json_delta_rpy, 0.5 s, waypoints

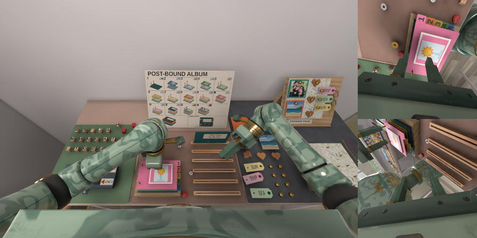R 320 -173 944, -48 68 -56, 17 -55 -82, 46. L 307 78 915, 0 1 -100, -100 0 0, 39. Base. Head 0 54. Camera 107 0 1472, 58 0 -81, 0 -100 0

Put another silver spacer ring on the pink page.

{"right": {"position": {"x": 33.8, "y": -72.0, "z": -49.5}, "rotation": {"roll": -26.2, "pitch": -8.2, "yaw": -10.0}}, "left": {"position": {"x": 111.7, "y": -79.2, "z": -64.3}, "rotation": {"roll": 0.1, "pitch": 0.1, "yaw": 0.0}, "grip": 0.25}, "head": {"pan": 0.1, "tilt": -0.1}}
